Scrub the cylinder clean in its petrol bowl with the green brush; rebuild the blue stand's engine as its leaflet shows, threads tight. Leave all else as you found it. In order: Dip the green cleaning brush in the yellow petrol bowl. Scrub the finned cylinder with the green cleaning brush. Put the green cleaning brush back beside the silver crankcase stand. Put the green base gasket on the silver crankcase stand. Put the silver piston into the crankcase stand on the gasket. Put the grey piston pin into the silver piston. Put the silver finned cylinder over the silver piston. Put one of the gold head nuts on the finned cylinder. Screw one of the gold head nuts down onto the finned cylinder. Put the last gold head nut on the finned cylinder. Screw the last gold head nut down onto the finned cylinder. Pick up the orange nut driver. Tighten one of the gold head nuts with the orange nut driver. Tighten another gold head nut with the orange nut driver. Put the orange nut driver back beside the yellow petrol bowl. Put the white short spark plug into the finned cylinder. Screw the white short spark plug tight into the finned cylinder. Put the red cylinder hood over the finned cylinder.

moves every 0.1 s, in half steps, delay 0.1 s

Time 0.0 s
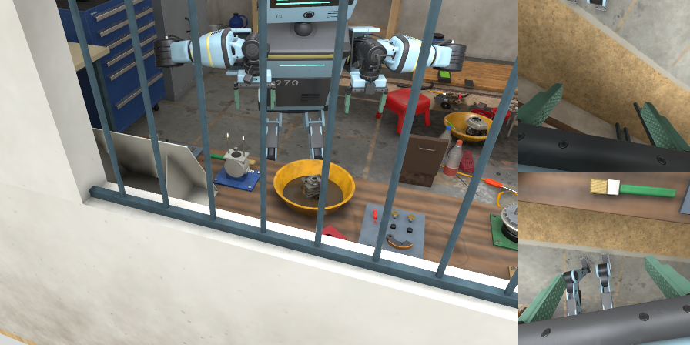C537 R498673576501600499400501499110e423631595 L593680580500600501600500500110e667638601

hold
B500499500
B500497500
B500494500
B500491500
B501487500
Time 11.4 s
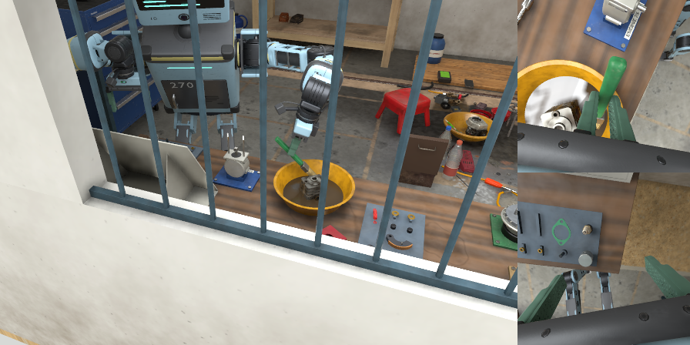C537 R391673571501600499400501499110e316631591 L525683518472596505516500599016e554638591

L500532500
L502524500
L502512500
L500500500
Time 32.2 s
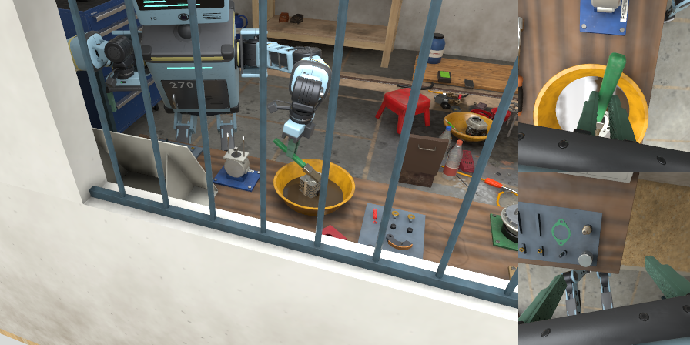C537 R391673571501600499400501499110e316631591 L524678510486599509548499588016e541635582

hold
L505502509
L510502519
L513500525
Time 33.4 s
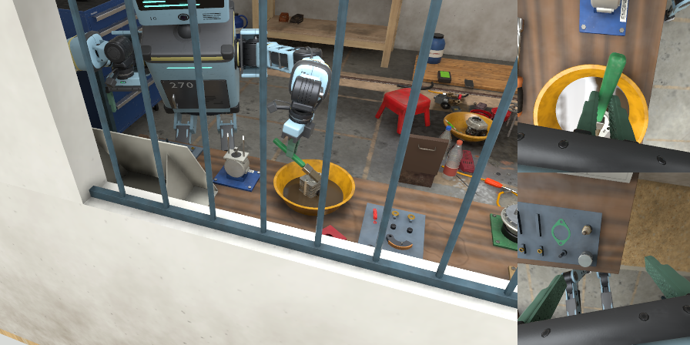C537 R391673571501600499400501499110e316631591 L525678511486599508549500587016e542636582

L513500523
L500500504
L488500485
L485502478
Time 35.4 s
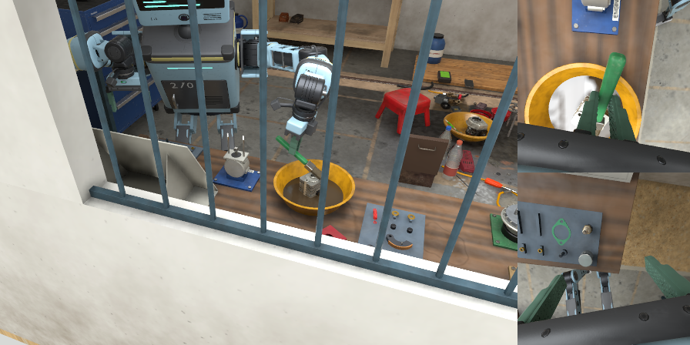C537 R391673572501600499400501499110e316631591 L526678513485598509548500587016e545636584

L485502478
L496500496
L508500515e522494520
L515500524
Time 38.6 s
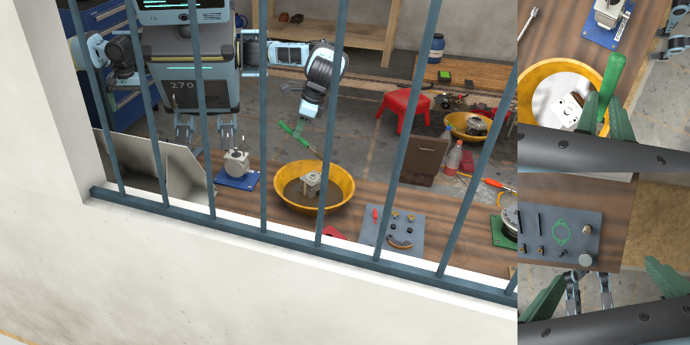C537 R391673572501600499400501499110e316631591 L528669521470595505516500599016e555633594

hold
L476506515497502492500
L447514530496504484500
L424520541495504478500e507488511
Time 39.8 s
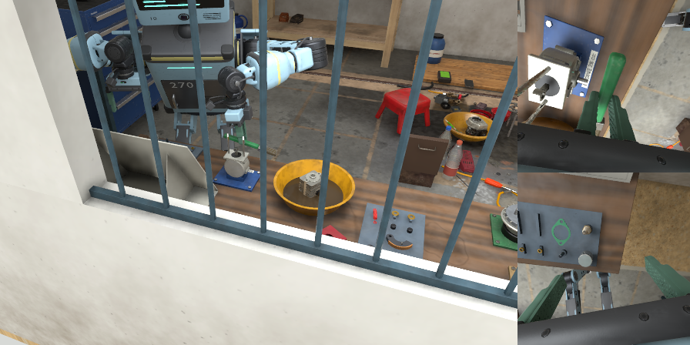C537 R391673571501600499400501499110e316631591 L483692546519598494526501597016e541629584

L428570539493506475500e410506450
L443560531494504481500e419514459
L460550521496504486500
L479540511
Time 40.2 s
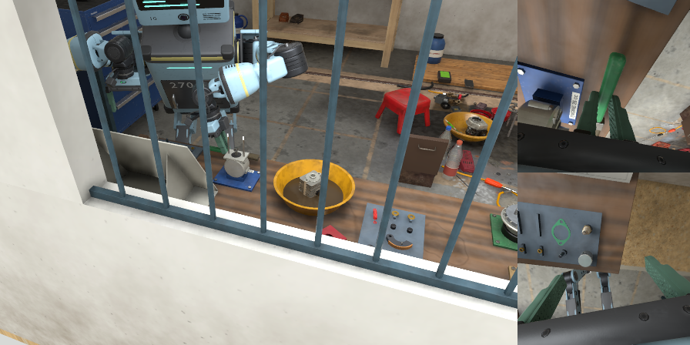C537 R391673571501600499400501499110e316631591 L470705552534594489530500595016e524631575

L491534505500500498500
L496520500
hold
L500500500
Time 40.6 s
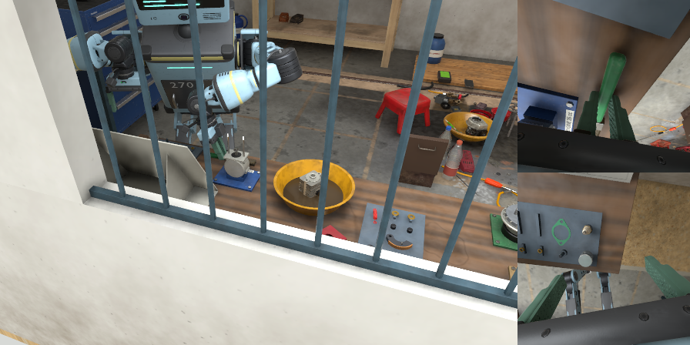C537 R391673571501600499400501499110e316631591 L469710553534593489530500596016e522634573

hold
L502500500500500500516
hold
hold
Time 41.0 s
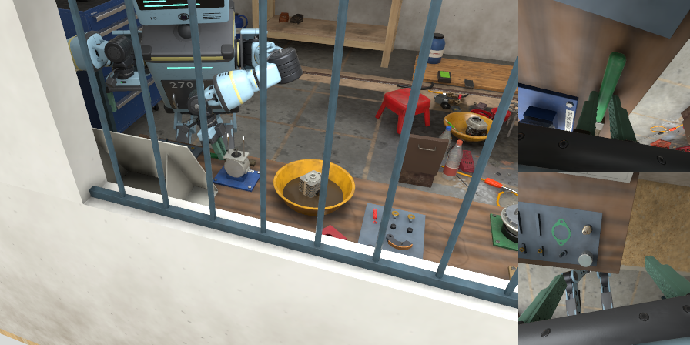C537 R391673571501600499400501499110e316631591 L469710553534593489530500595024e522634573

hold
hold
hold
R481500492 L498476500500502500500
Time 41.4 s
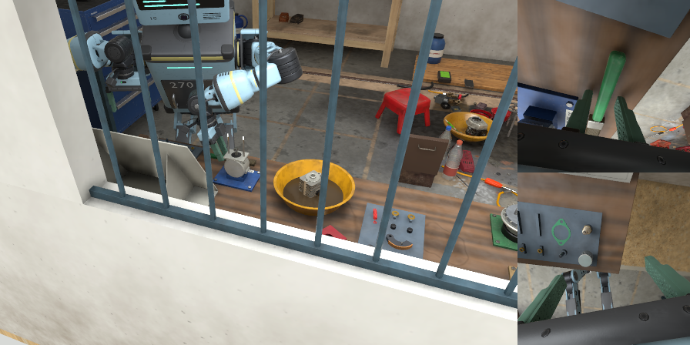C537 R391673571501600499400501499110e316631591 L469710553534593489530500595032e522634573

R458500483 L492454501500506502500
R435500475 L470454502501522506500
R422500469 L448466502503540508522
R422500469502500502500 L432480504507552509500e471490495
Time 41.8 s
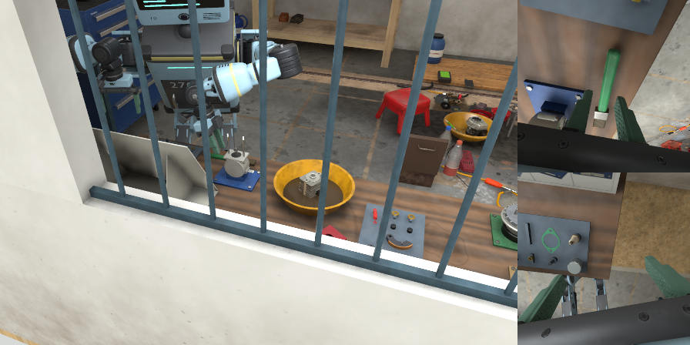C537 R381673567501600499400501499110e311634595 L465702553530594486541501591033e523630574

R428500470e472512534 L424488505509558511500
R445500476e481502526 L422490507509560511500
R462498484e488502518 L422490507511560511500
R481500494 L425494509513560509500
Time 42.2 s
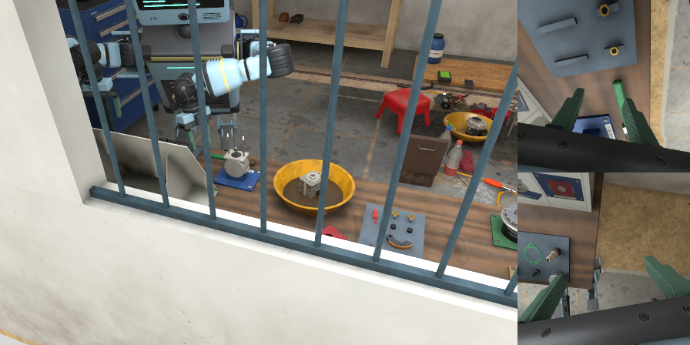C537 R366673561500600500400500499110e304637603 L446699554514598483579500561054e514630572

L425492509513560509500
L425492509513560507500
L425492511515560504500
L425492511514560502500
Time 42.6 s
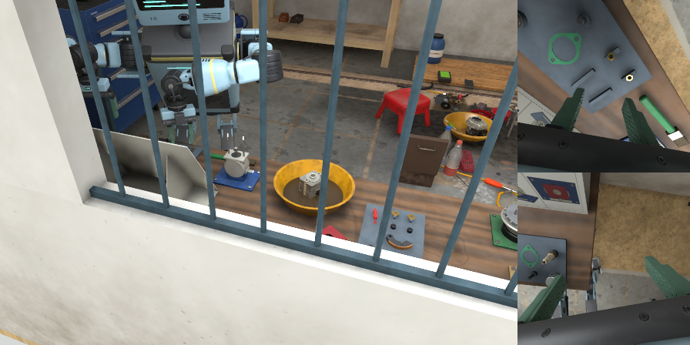C537 R365673560500600500400500499110e303637604 L429697556502599490598500519054e505634570

L429494512514558500500
L443504509512546501500e449512498
L461516507508534499500
L478514505504520500500
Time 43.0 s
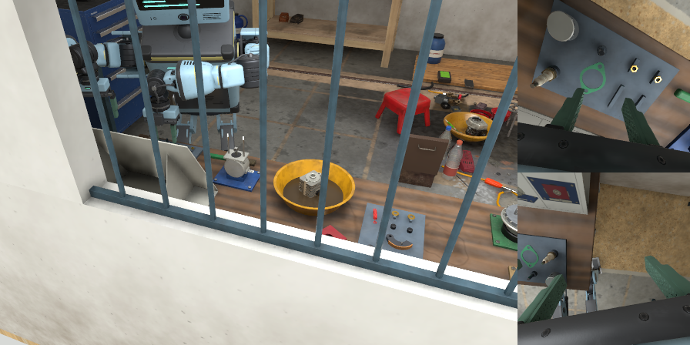C537 R365673560500600500400500499110e303637604 L417698558500600499599499483054e493637569

hold
hold
hold
hold
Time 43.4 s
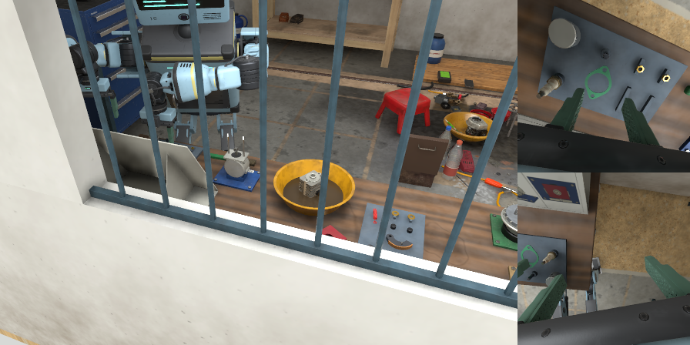C537 R365673560500600500400500499110e303637604 L416699558500600500598500480054e493638569

L494524503
L489546505
R500500498 L489550507502502500500
L493538505
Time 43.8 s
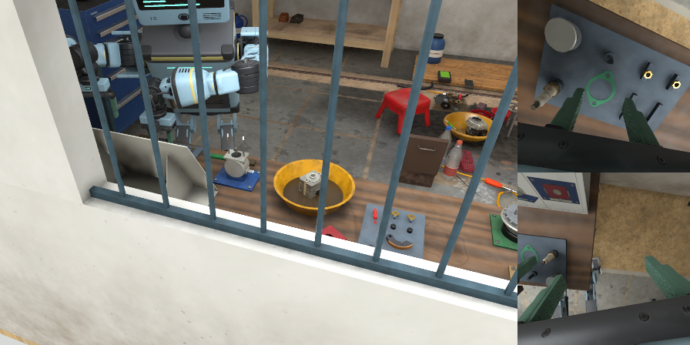C537 R365673560500600500400500499110e303637604 L414706559500600500598500480054e491642568

L494530503
L498524500
L500514500
R500500500
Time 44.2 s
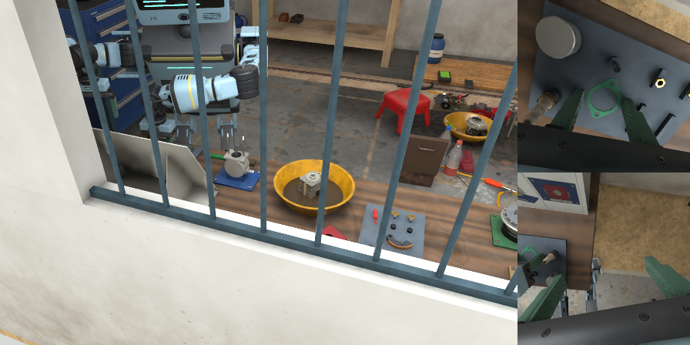C537 R365673560500600500400500499110e303637603 L413710560500600500598500480054e490645568

hold
hold
L500504500
L500502500500500500496
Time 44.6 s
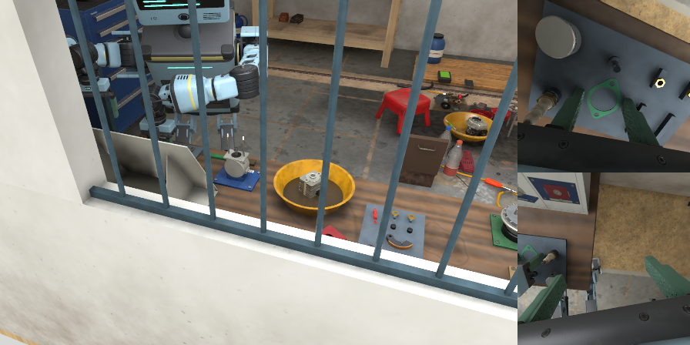C537 R365673560500600500400500499110e303637603 L413710560500600500598500480054e490645568

L500500500
L500500500500500500496
L500500500500500500496
L502500500500500500496
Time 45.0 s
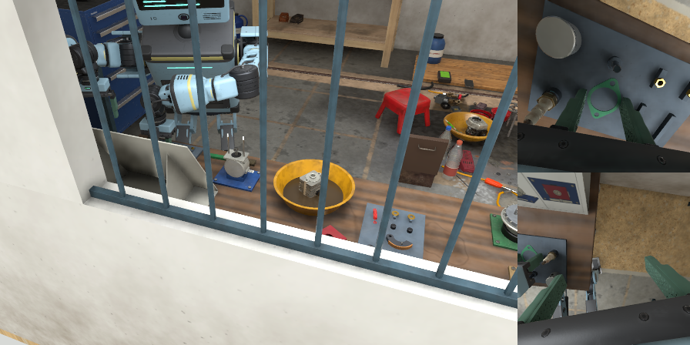C537 R365673560500600500400500499110e303637603 L413710560500600500598500480046e490645568

L502500500500500500496
L500500498500500500496
hold
hold
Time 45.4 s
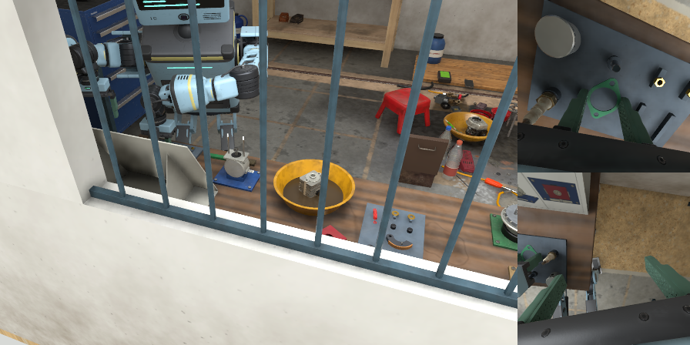C537 R365673560500600500400500499110e303637604 L413710560500600500598500480043e490645568

hold
L508482497500494500500
L519464492500486500500e522472501
L540450479500472500500
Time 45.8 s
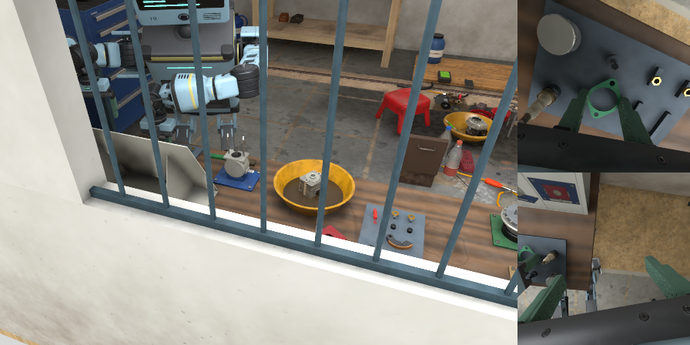C537 R365673560500600500400500499110e303637604 L415706559500600500599500485043e492642568

L561444469500458500500
L574438463500448500500
L580434460500444500500
L582434458500444500500e570460516
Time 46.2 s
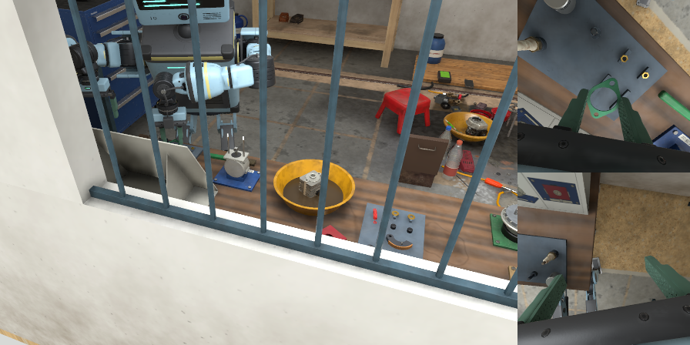C537 R365673560500600500400500499110e303637604 L428695552500600500599500516043e502637569

L580432458500442500500e563460519
L580432458502442500500e557462521
L580432458502444500500
L582434460500444500500
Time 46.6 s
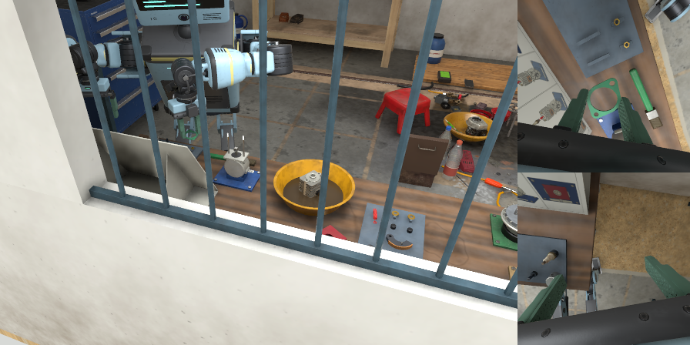C537 R365673560500600500400500499110e303637603 L446680543500600500582500557043e516628573

L582434458500442500500
L585442456500442498500
L589456453500444498500
L591474453500444500500e537488520
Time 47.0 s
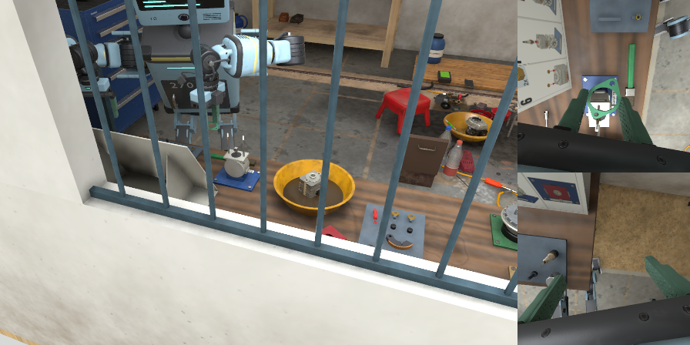C537 R365673560500600500400500499110e303637603 L467665532500600500546500589043e528622579

L589492455500448500500
L568510466500462498500
L542526477500476498500
L517520488
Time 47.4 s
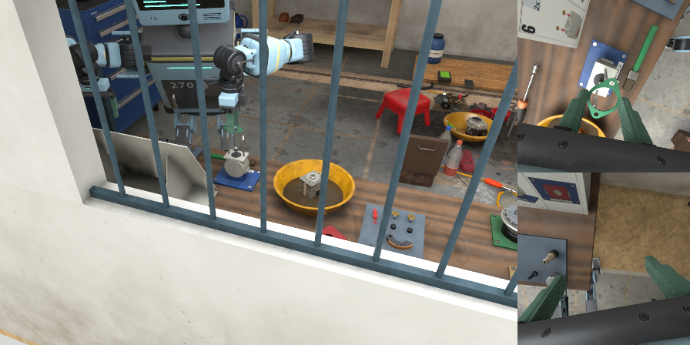C537 R365673560500600500400500499110e303637603 L482667525500600500517500599043e534623581

L504506498498496500500
hold
L500500500
L500502500
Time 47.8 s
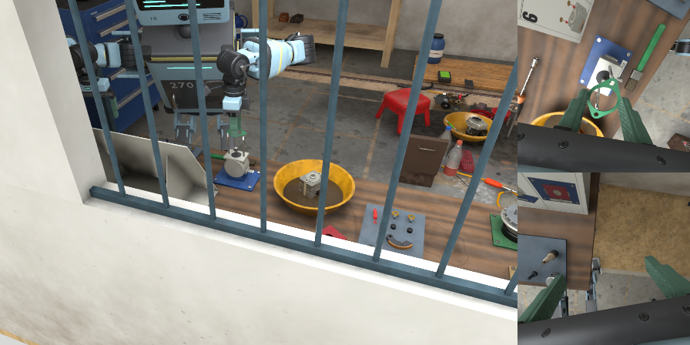C537 R365673560500600500400500499110e303637603 L483668525500600499515501599043e535624582

L498506500502502502500
L496510500
L496510500
L496506500
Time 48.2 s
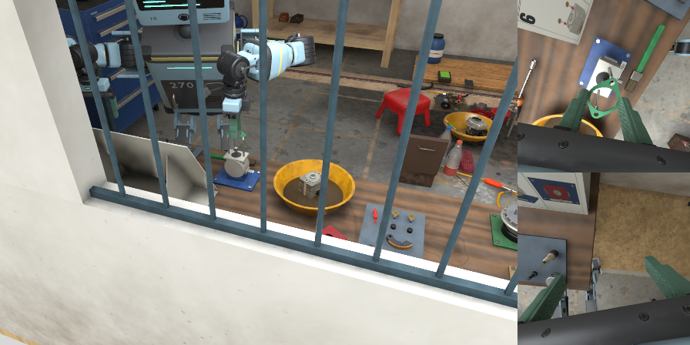C537 R365673560500600500400500499110e303637603 L482669525499600500516500599043e535625581

L498504500
L500502500
L502500498
L502500498
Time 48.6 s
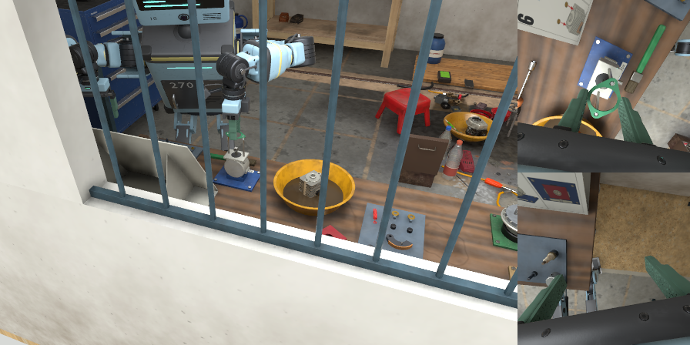C537 R365673560500600500400500499110e303637603 L482670524499600500516500599043e535625581

L502502500
L502502502
L502502502
hold
